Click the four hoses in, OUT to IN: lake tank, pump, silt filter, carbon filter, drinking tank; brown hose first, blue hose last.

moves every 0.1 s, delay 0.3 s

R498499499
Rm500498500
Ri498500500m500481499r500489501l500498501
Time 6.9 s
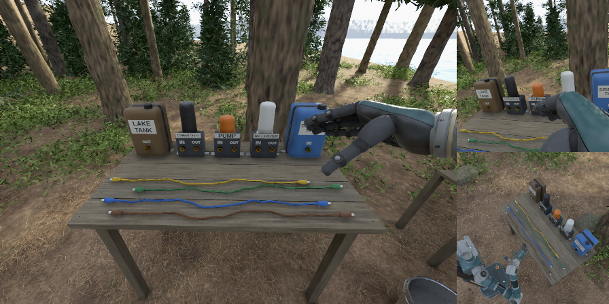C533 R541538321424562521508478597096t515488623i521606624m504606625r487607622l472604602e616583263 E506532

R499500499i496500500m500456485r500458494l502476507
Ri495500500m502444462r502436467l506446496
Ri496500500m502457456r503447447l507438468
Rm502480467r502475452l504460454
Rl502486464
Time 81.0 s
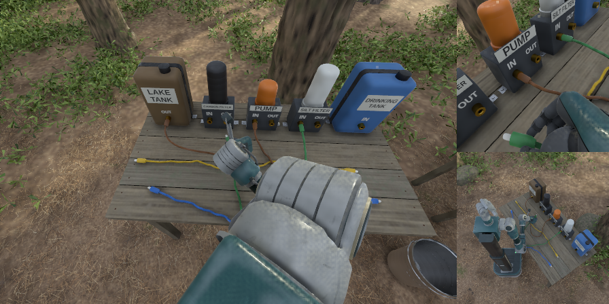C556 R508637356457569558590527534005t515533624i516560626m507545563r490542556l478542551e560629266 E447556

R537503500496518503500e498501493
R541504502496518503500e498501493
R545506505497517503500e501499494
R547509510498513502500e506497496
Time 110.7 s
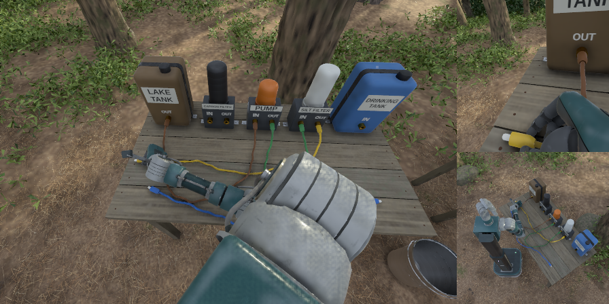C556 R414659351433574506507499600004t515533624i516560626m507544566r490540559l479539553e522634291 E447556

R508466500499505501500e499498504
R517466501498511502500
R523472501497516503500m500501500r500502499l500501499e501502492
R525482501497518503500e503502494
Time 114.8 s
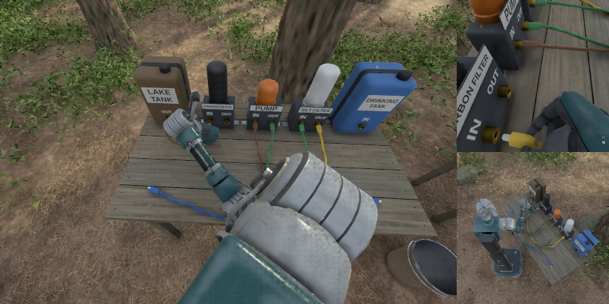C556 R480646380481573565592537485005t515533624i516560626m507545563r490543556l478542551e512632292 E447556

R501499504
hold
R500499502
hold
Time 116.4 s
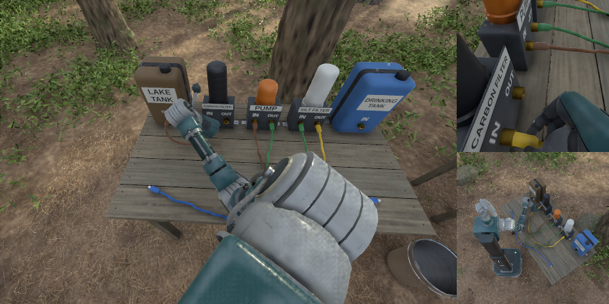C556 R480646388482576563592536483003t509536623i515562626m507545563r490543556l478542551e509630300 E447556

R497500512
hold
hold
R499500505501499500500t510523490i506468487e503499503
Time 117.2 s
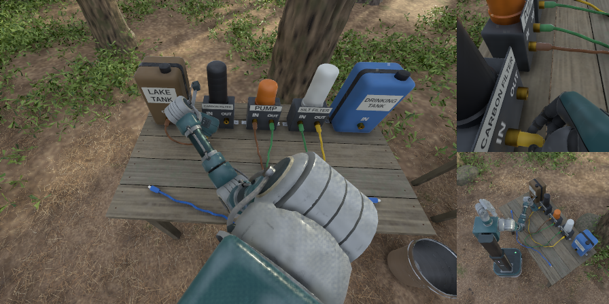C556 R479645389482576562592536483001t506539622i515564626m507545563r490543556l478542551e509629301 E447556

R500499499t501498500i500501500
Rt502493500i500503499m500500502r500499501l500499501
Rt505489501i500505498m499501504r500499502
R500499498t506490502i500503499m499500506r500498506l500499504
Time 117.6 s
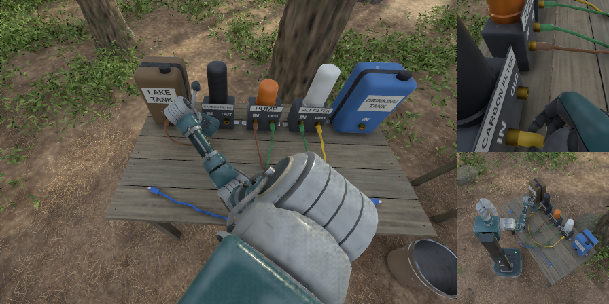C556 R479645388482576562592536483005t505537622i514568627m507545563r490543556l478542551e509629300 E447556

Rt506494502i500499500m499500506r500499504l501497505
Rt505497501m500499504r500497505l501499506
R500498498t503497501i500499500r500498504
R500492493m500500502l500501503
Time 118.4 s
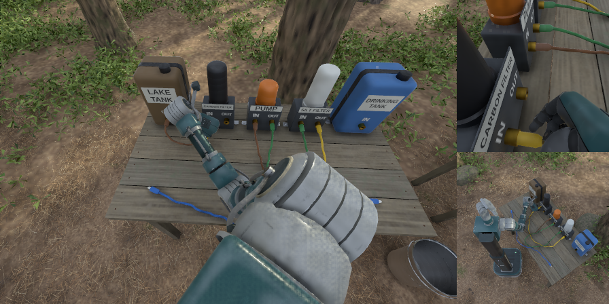C556 R479643386482576562592536483020t514523625i515571626m506545571r490539564l478540558e509630298 E447556

R485493470503484497500r500501501e516508486
R485497473503482496500m500499501
R485499475504482496500m500499501
R485500476504482497500
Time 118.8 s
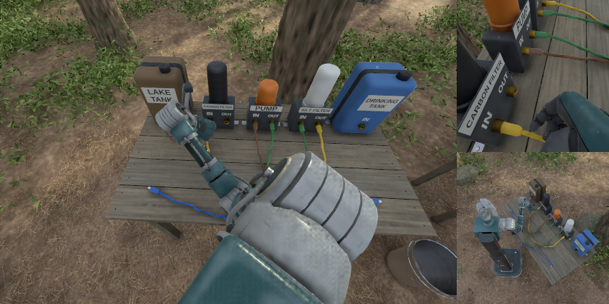C556 R474637375475575562594534497020t515523624i515571626m506544573r490540565l478539559e513633292 E447556

R485501476504482497500
R485502476504482496500e521502492
R485502476504482496500e521501494
R485502477503482496500e520501495
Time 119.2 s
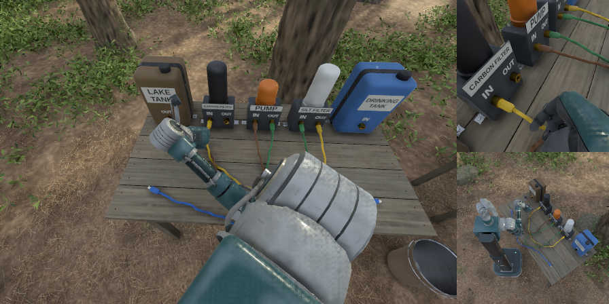C556 R467636364464573558593528523019t515523624i515571626m506543574r490540566l478539559e520635287 E447556

R485502477503482497500e519501496
R485502477504482497500
R485502477504482497500
R485501477504481496500
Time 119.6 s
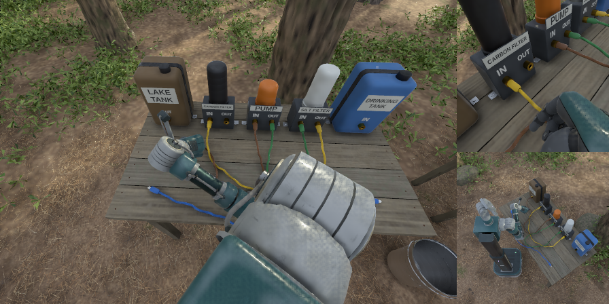C556 R461638355454573551586521547019t515523624i515571626m506543574r490540566l478539559e528635285 E447556

R485503476504481496500
R485503476504482497500e517497503
R486504477504482497500e516497505
R486504476503482496500e515496505
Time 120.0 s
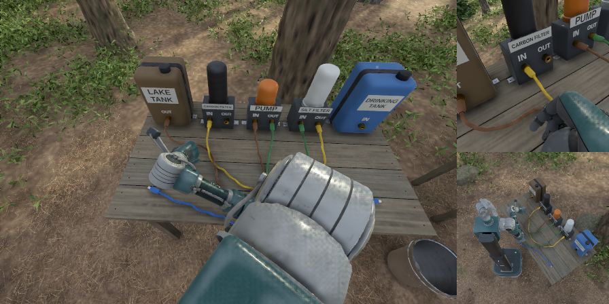C556 R454638345445572542571513569019t515523624i515571626m506543574r490540566l478539559e535635284 E447556

R486506474503482496500e514496504
R485508469503483497500e512497501
R485512465503485497500e509499497
R488514465502490498500e505501491
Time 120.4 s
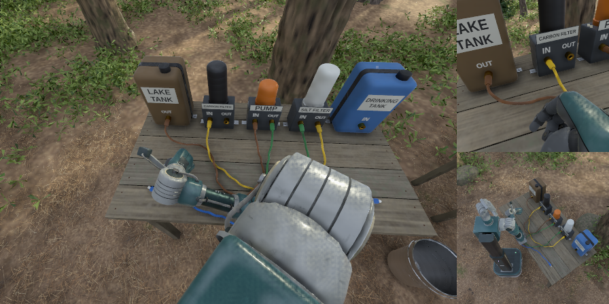C556 R447640335440574531551506586019t515523624i515571626m506543574r490540566l478539559e541634286 E447556

R492515468e502502487
R495513475501499500500
R497510482
R499506491
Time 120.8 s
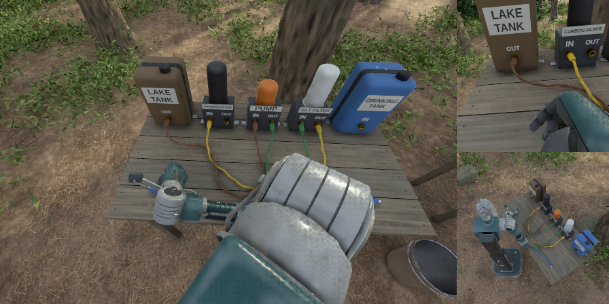C556 R442645321438575523535501594019t515523624i515571626m506543574r490540566l478539559e543634282 E447556

hold
hold
R495504500500502500500
R489509501500503500500
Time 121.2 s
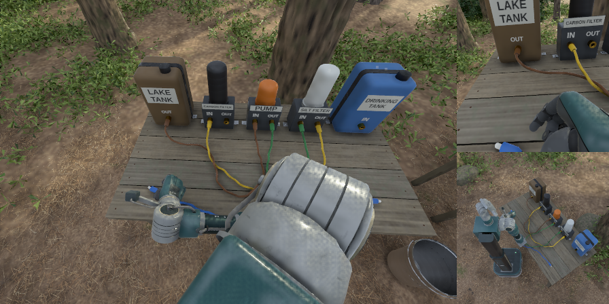C556 R441649316438575523535500594019t515523624i515571626m506543574r490540566l478539559e543634280 E447556

R484514501500504500500
R484517502500505500500e482503503
R490518501e489501506
R496517501e497500504
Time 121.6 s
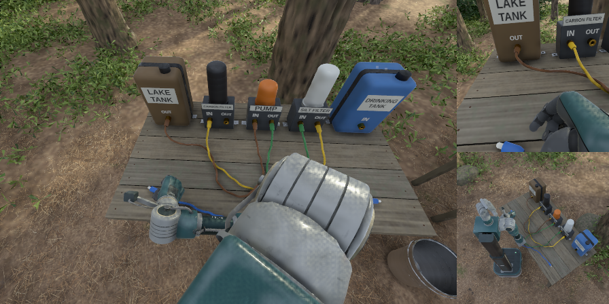C556 R438652316438575525538500593019t515523624i515571626m506543574r490540566l478539559e538635278 E447556

R500514499e502500500
R501510499
R500505498
hold
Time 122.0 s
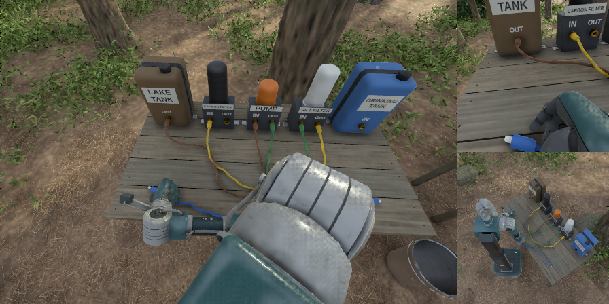C556 R434659317439575527541500591019t515523624i515571626m506543574r490540566l478539559e535636279 E447556

hold
R500501499t498499500
R500499498i500499500
R500498498
hold
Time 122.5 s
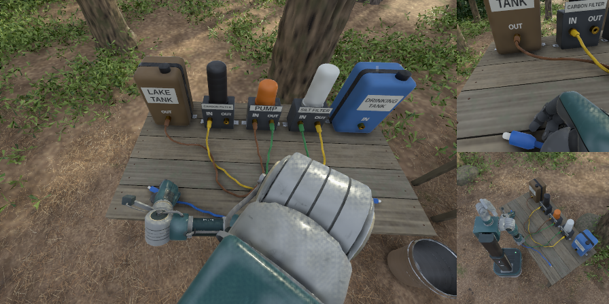C556 R434660317439574527541500591019t516523624i515571625m506543574r490540566l478539559e535636279 E447556

hold
Rt500502500i500497500
Rt501504500i500495500
Ri500495500
Rt500504500i500494500
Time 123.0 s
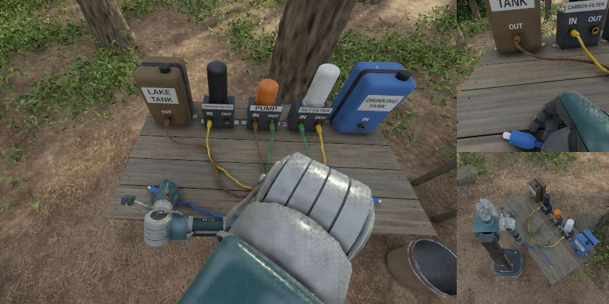C556 R434660317439575527541500591019t515523624i515570626m506543574r490540566l478539559e535636279 E447556

Rt500503500i500494500
Rt500503500i500494500
Rt500503500i501494500
Rt500504500i501494500
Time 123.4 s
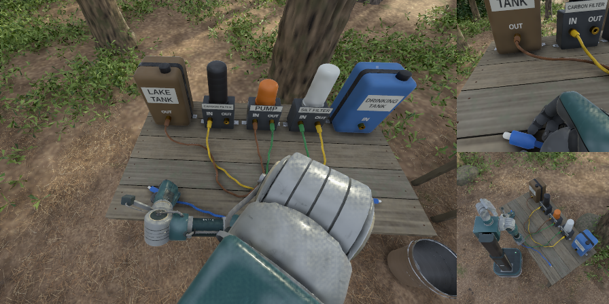C556 R434660317439575527541500591011t515527624i515564626m506543574r490540566l478539559e535636279 E447556

Rt499500500i500498499
Rt501511497i502487495m500500499r500500499l501500499
Rt502523491i504476489m500500497r500500497l501500497
Rt504532486i506470485
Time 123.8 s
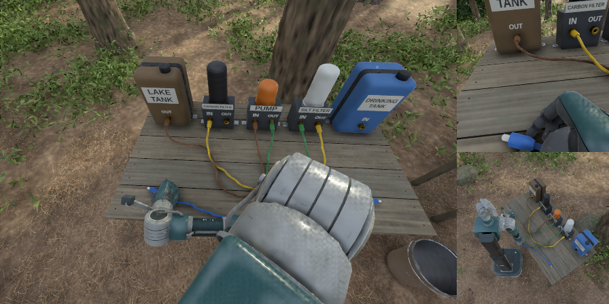C556 R434659317439575527541500591008t515529625i516560626m506543574r490540566l478539559e535636279 E447556

Rt504531487m500500497r500500497
Rt504527490i504473487m500500497r500500497l501500498
Rt504519494i503480492m500500497l501501498
Rt503513496i502486495m500500497r500500497l500501498
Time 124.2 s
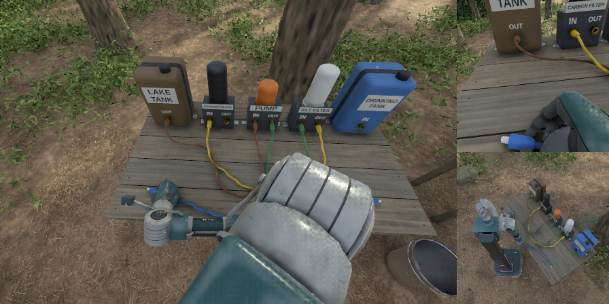C556 R434660317439575527541500591005t514531624i517558625m506543571r490540563l479539557e535636279 E447556

Rt503514496m500500497r500500497l500500498
R500499499m500500497l500500498
R500493499m500500497r500501497l500501498
R500484499
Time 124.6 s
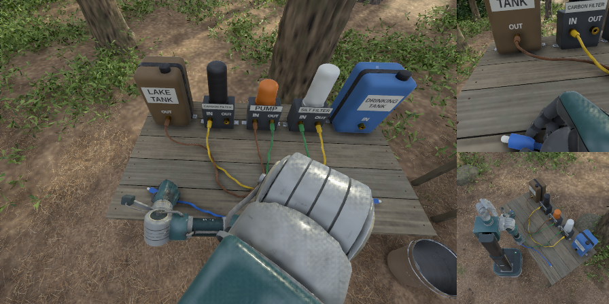C556 R434660317439575527541500591006t515530624i516558625m506544568r490540560l479540554e535636279 E447556

R501474500500501500500m500500497l500501498
R504467502500502501500e495500504
R512464508499506502500m500501498r499501499l500501499e498500504
R522465515498510503500e500500502
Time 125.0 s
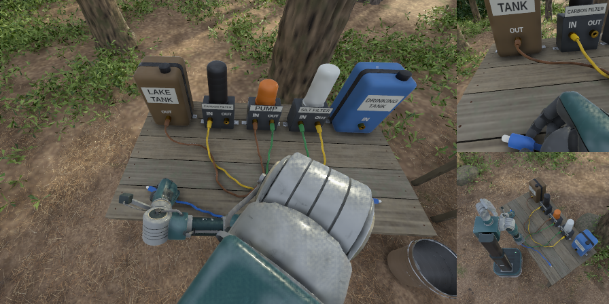C556 R434654317439575527542501591006t515530624i516558625m507544565r491541557l479541552e535636279 E447556

R527474518498515504500e502500497
R528486519498517504500t503518494i503483493r500502500e503500494
R528494519497519505500t503522493i503480492e503500492
R528497519497519505500t502515496i502487495r500501499e502501493
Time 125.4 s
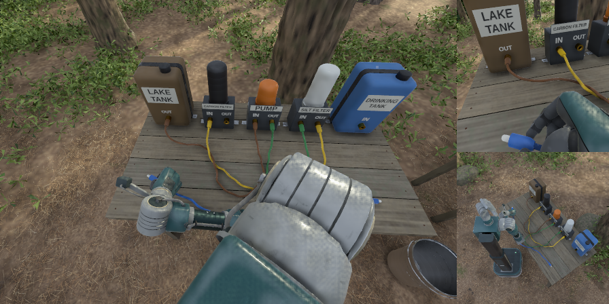C556 R442640323440573533553505585007t515530624i516558625m507545563r490542556l478542551e534636280 E447556

R527500519497519505500e501501493
R527501519497518504500
R527501519497518504500
R527500519497519505500
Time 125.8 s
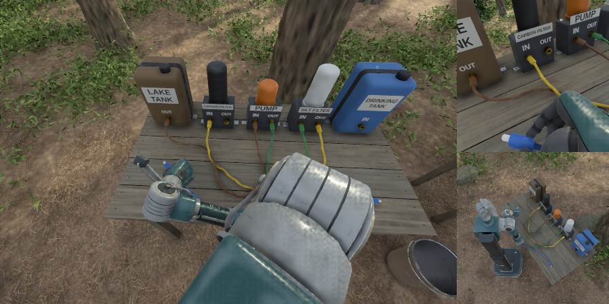C556 R454639332446571545573513567007t515530624i516558625m507545563r490543556l478542551e535636276 E447556

R526500519498519505500e496500497
R527501519498519505500e496500499
R527501520497518505500e494501500
R527500520497518505500e492501500
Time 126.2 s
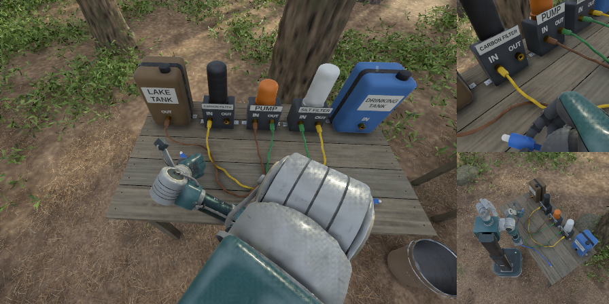C556 R466639341454570555587522545007t515530624i516558625m507545563r490543555l478542551e534636274 E447556

R526500519497518504500e490500502
R526500519497519504500e489500504
R527501521497519504500e489500506
R528501523497518505500e490500509
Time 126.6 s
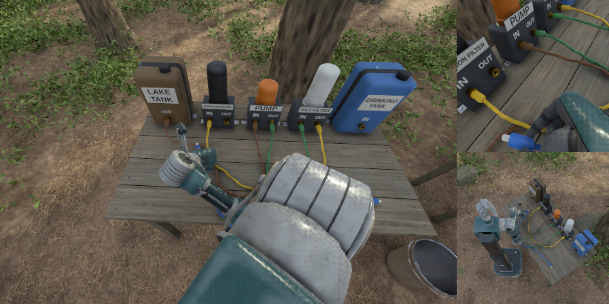C556 R477640350464570562593530521007t515530624i516558625m507545563r490543555l478542551e532637274 E447556

R531504527497516504500e494499512
R533506531498513503500e498499515
R528509531499508502500e503498515
R519510528t503518494i503484494
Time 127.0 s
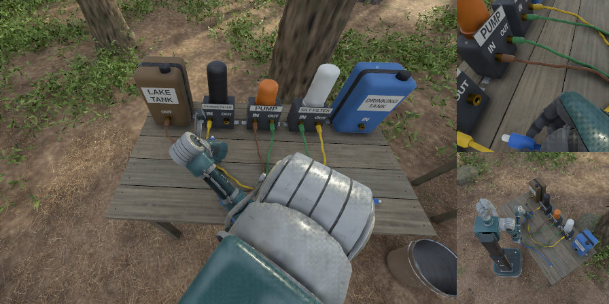C556 R490641360476571566593536495007t515530624i516558625m507545563r490543555l478542551e528637277 E447556

R510510521t504522492i504481492
R504509515t504525491i504478491
R500505507t503522492i502479491
Rt503514496i499486495r500501500
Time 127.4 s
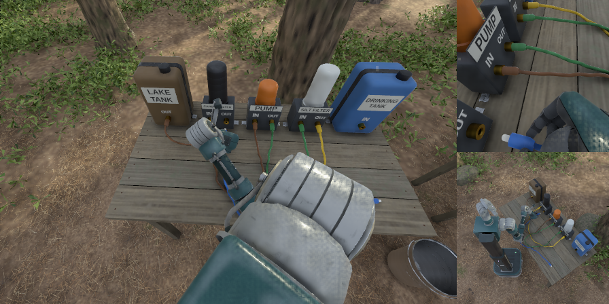C556 R498646372479571567592538488006t516530624i517558625m507545563r490543555l478542551e529636282 E447556

hold
Ri497485494
Rt504514496i501485495
hold
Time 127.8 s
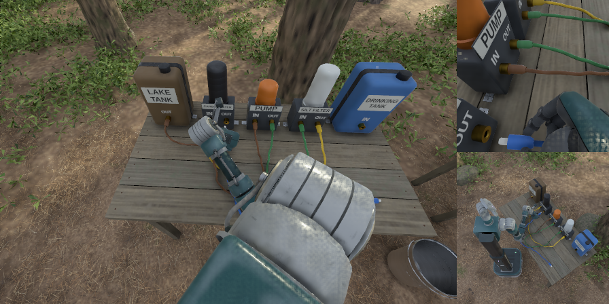C556 R498647374479571567592538488006t516531624i516559626m507545563r490543556l478542551e529636283 E447556

hold
hold
R501498504500499500500
R502497509500497500500
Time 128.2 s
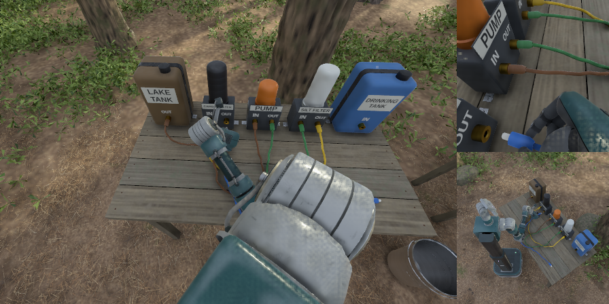C556 R498647374479571567592538488006t517530624i516558626m507545563r490543556l478542551e529636283 E447556

R502497511500496500500
R501497509500497500500
R501498508
R500499508t501514496i502486495
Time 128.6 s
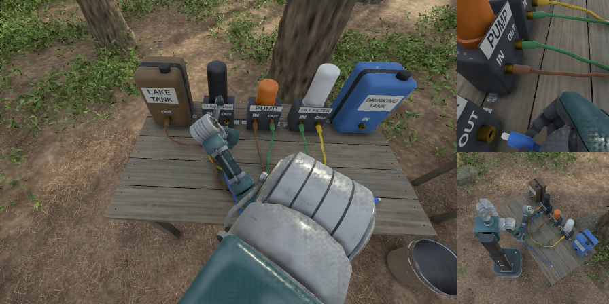C556 R499647377477571566592538491006t517530624i516558626m507545563r490543556l478542551e529635285 E447556

R501499508
R501499507e502498509
R501499504
R501499503t503518494i503483493
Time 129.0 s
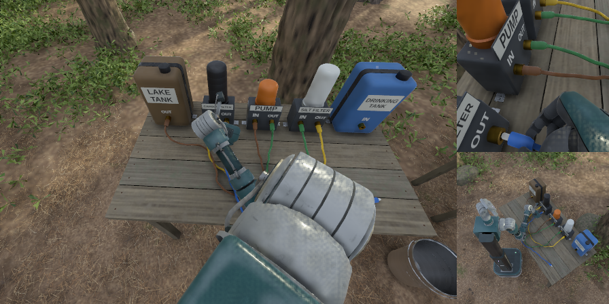C556 R499646381476571566592538492006t517530624i516558626m507545563r490543556l478542551e529635288 E447556

Rt504521493i504480491
Rt504524491i504477489
Rt505526490i504474488
Rt505528488i502470485
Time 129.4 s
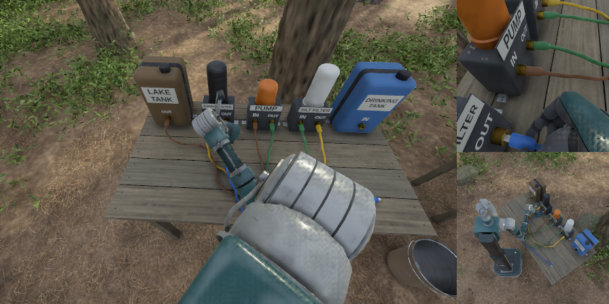C556 R499646382476572566592537492006t515531624i517559626m507545563r490543556l478542551e529634290 E447556

Rt506530487i504470485
Rt507530487
Rt507532486i506468484
R499499504500499500500t508533485i507467482
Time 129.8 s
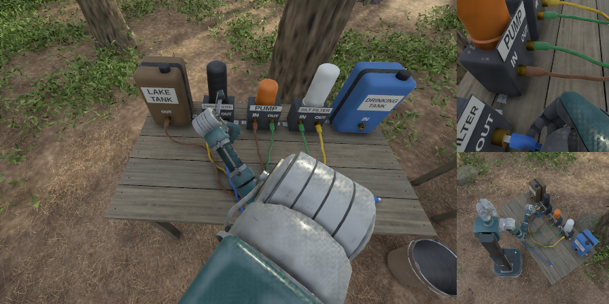C556 R499646383476572566592537492005t514532624i516558625m507545563r490543556l478542551e529634290 E447556

R499499506
R499498509501499501500
R498498511
R498498510
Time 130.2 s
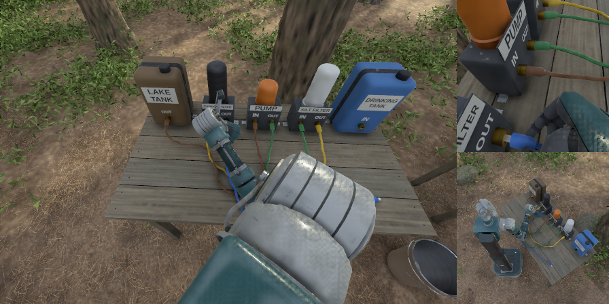C556 R499646383476572565593537493005t514532624i516559625m507545563r490543556l478542551e529634291 E447556

R498498512t505532485i507465481
R498498514
R497498516
R496498516
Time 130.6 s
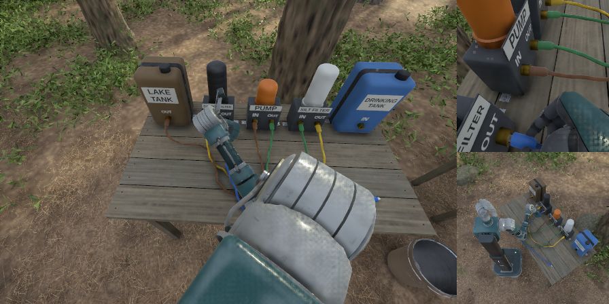C556 R499646386475572565592538493004t513533623i516559625m507545563r490543556l478542551e528634293 E447556

R496498516
R495499514502499500500
hold
Rt508520492i506472485
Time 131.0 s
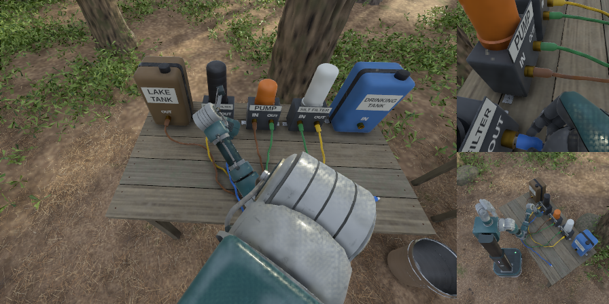C556 R499645389476572565592538492001t506535622i516559626m507545563r490543556l478542551e527633295 E447556

Rt507515494i504476488m500500501r500499501
Rt506509497i503481492m500500502l500499501
Rt506504499i503486494m500500503r500499502l501499502
Ri502487495r500499502l501499502
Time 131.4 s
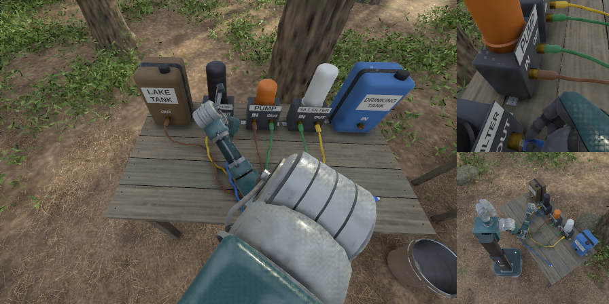C556 R499644390476572565592537493000t511540621i516557625m507545563r490543556l478542551e527633296 E447556

R494504506t504503500i502488496m500499503r500499503l501499502
Rt502499501i501492497l500499502
Rt502497501i501495498m500499503r500499503l500499502
R495503503t501498501i501497499m500500501r500500501l500500501
